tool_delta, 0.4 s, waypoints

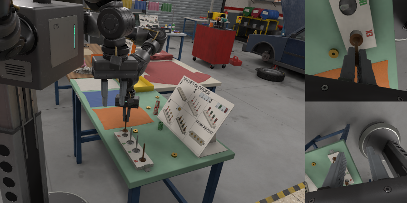R -78 285 612, 0 100 0, -93 0 -36, 36. L -68 585 1063, 0 100 0, -100 0 0, 6. Base. Camera 697, 4 41 91, 99 -11 0

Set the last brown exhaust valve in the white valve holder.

R500500500 L500500510500500500494 B500500500
